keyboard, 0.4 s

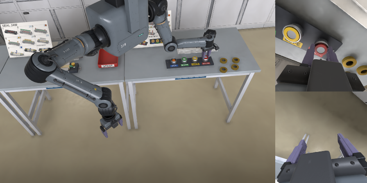R -202 1031 591, 0 100 0, -74 0 -67, 94. L 486 1208 1352, -1 100 -3, 93 2 37, 37. Base. Camera 1265, -5 77 64, 100 6 0

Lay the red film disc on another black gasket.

L> z13
